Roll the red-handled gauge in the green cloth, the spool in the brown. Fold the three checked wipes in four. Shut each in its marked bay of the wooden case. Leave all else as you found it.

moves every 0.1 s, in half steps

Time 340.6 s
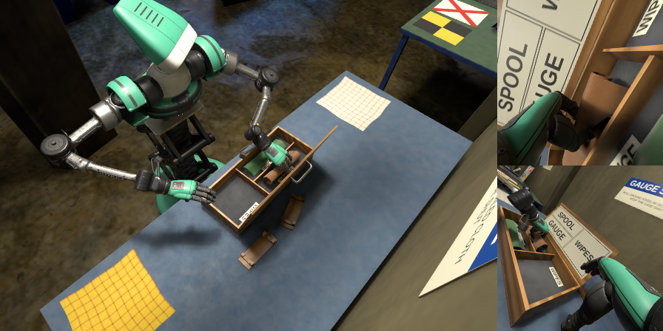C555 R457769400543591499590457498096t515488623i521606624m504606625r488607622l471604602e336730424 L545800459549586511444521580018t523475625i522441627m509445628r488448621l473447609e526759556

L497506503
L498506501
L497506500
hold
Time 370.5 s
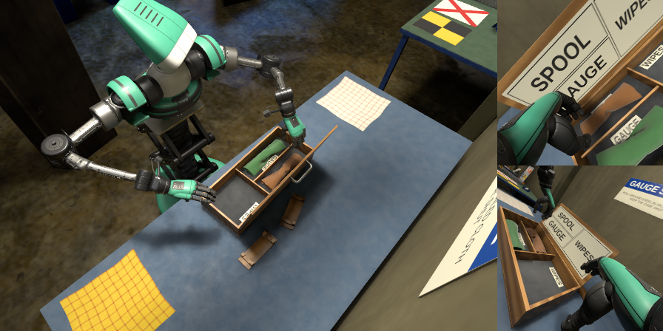C555 R458769401543590500590457498096t515488623i521606624m504606625r488607622l471604602e337730425 L548772473492599511438487577036t515479624i521428625m504427625r487427621l473425609e531747568

B500518500
B500524500
B500528500
B500534499
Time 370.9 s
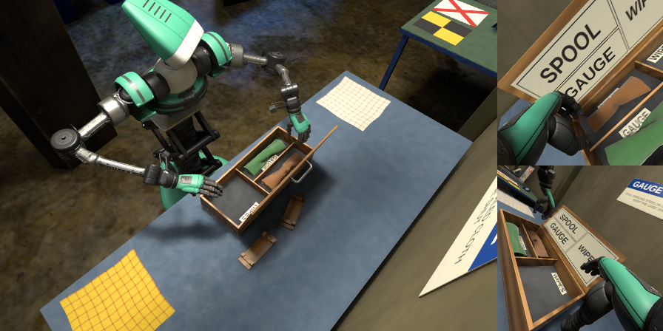C555 R465769408543590500590457498096t515488623i521606624m504606625r488607622l471604602e343730431 L555772480492599511438487577036t515479624i521428625m504427625r487427621l473425609e537747574

B500538499
B499542500
B499546500
B500550500
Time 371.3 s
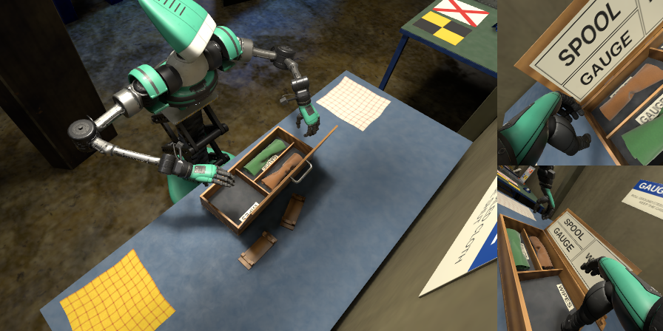C555 R476769420543590499590457498096t515488623i521606624m504606625r488607622l471604602e355730444 L567772492492599511438487577036t515479624i521428625m504427625r487427621l473425609e549747586

B500554499
B500557500
B500560499
B500563500
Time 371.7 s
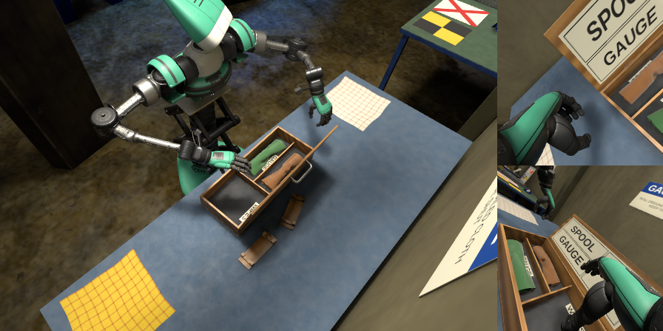C555 R493769436543590499590457498096t515488623i521606624m504606625r488607622l471604602e371730460 L583772508492599511438487577036t515479624i521428625m504427625r487427621l473425609e566747602

B499565499
B499567500
B500568500
B500570500
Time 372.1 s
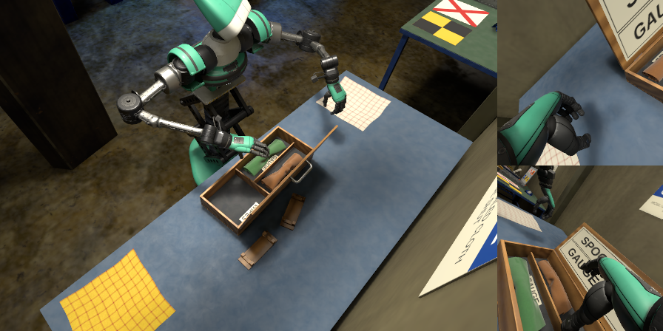C555 R512769456543590499590457498096t515488623i521606624m504606625r488607622l471604602e391730479 L603772527492599510438487577036t515479624i521428625m504427625r487427621l473425609e585747621

B500570499
B500571499
B500571499
B499571500
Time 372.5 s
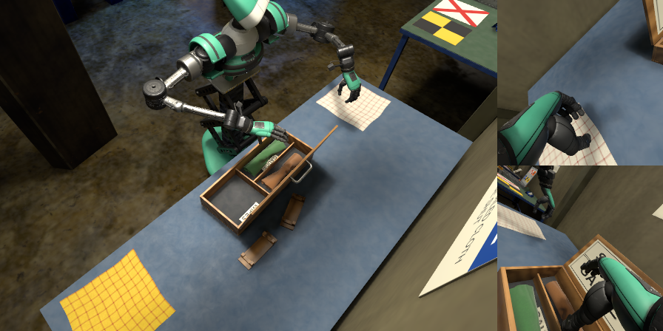C555 R533769476543590499590457498096t515488623i521606624m504606625r488607622l471604602e411730500 L623772547492599511438487577036t515479624i521428625m504427625r487427621l473425609e606747642

B499570500
B500569500
B500567499
B500565499
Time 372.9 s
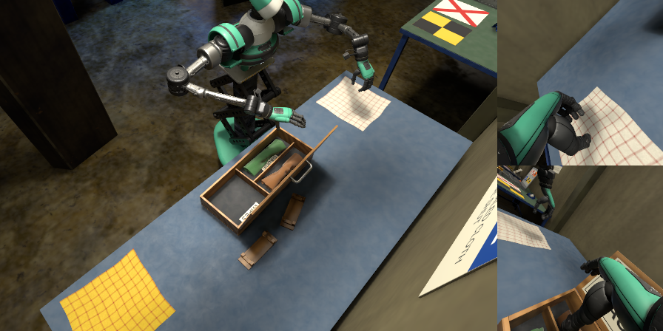C555 R553769496543590499590457498096t515488623i521606624m504606625r488607622l471604602e431730520 L644772567492599510438487577036t515479624i521428625m504427625r487427621l473425609e626747661

B500563499
B500561500
B499558500
B499555500
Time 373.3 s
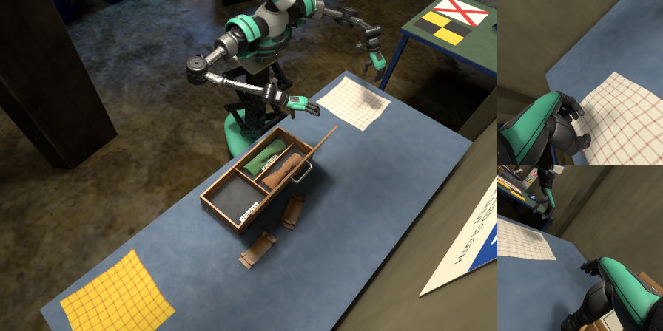C555 R571769513543591499590457498096t515488623i521606624m504606625r488607622l471604602e449730538 L662772585492599510438487578036t515479624i521428625m504427625r487427621l473425609e644747679

B500551499
B500547499
B500543500
B500539500
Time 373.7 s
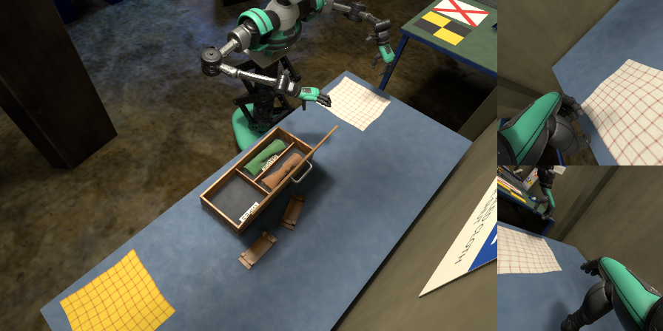C555 R585769527542591499590458498096t515488623i521606624m504606625r488607622l471604602e463730552 L676772598492599510438487578036t515479624i521428625m504427625r487427621l473425609e658747693

B500535500
B499530500
B500525500
B500520500
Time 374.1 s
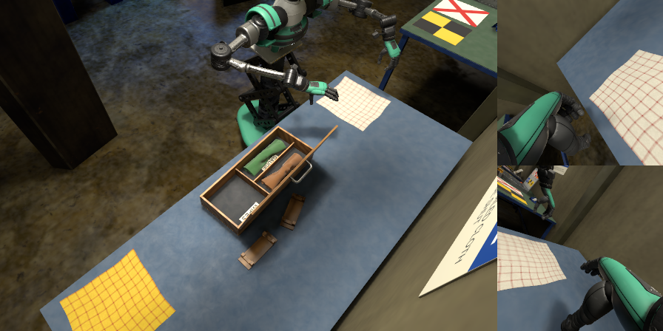C555 R594769536542591499591458498096t515488623i521606624m504606625r488607622l471604602e472730561 L685772608492599510438487578036t515479624i521428625m504427625r487427621l473425609e667747702

B500515500
B500510500
hold
hold
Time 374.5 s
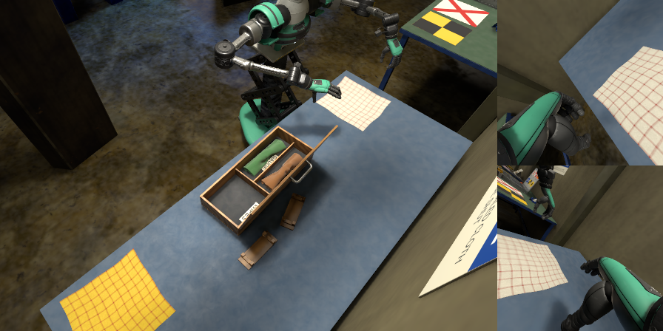C555 R597769539542591499590458498096t515488623i521606624m504606625r488607622l471604602e476730564 L688772611492599510438487578036t515479624i521428625m504427625r487427621l473425609e671747705

hold
hold
hold
hold
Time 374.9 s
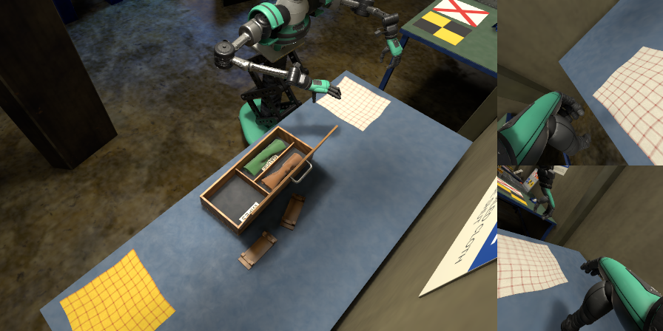C555 R597769539543590499590457497096t515488623i521606624m504606625r488607622l471604602e476730564 L688772610492599511438487578036t515479624i521428625m504427625r487427621l473425609e671747705

hold
hold
hold
hold
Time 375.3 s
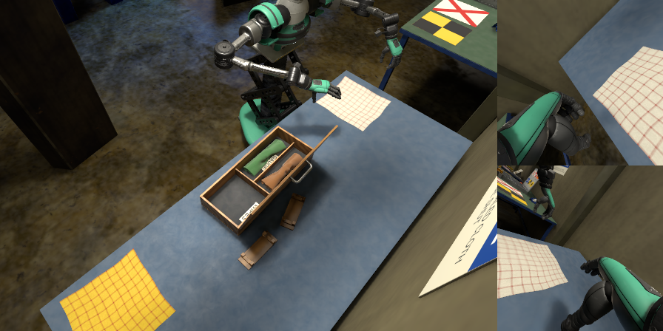C555 R597769539543590499590457498096t515488623i521606624m504606625r488607622l471604602e476730564 L688772610492599511438487578036t515479624i521428625m504427625r487427621l473425609e671747705

hold
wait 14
Rt500502501i500497501r500499500 Lt500501500i500498500m500499500r500498500l500499500
R505502503501502502500t500512502i500491501m500494500r500494500l501496502 L496504498t500502500m500498500l500498500
R513508507503504503500t500517501i500486501m500488500r500488500l501492504 L491508495497502500500
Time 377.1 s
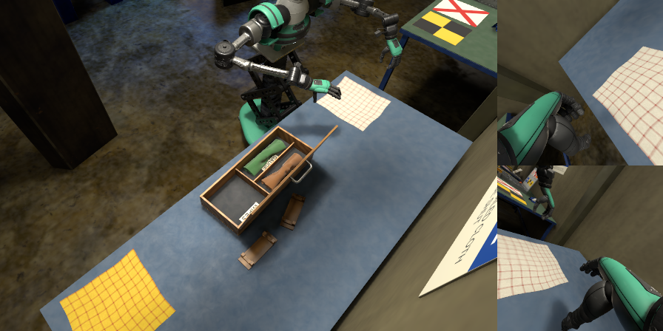C555 R598769540542591499591458496092t515494625i521599626m504603625r488603622l472602603e476730563 L687772610492599510438487578039t515480624i521426625m504426625r487426621l473424609e671747705

R527518514503508507500i500487500m500488500r500488500 L484516490496504501500
R538526521504512512500t500510500i500489500m500488500r500489500l500494503 L477524485494504499500
R548532528507516515500t499510500i500488500m500488500r500488500l500494503 L471532480494504499500
R555534530507518515500t500514500i500488500m500488500r500488500l500493503 L467536478492506499500
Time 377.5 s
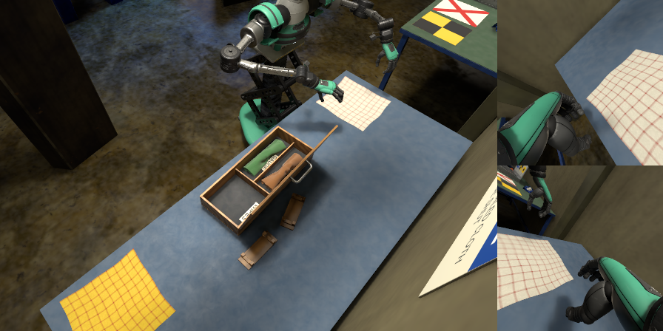C555 R605775544534594500593467487060t515510625i521583626m504587625r488588622l472594608e482731559 L682778606493600507441490580040t515481624i521426625m504426625r487425621l473423609e670750705

R558536530507518515500i500489500m500488500r500488500l500490502 L464538475492506499500
R558538530507520515500t500503500i500495500m500489500r500489500l500489501 L464538475492506499500
R556538532508520517500t500502500i500496500m500495500r500495500l500488500 L464538475492506499500
R556538532508520517500t500498500i500499500m499500500r500496500 L466538476490506500500
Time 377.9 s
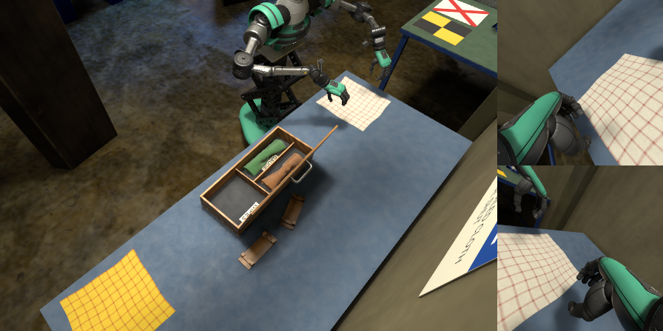C555 R617784550523597502594479473043t515517624i521575625m504576625r488576622l472579609e497735552 L675786601494600501444496583040t515481624i521426625m504426625r487425621l473423609e669754704

R556538532508518517500t500509499i500494499m500499499 L466538476490506500500
R558538530508518517500t500501500i500499500m500498500e587514484 L466538476492506499500
R556538532508520517500t500505500i500497500e589512490 L467540478492506499500
R555540530505518516500t500498500i500502500 L470542478492506499500
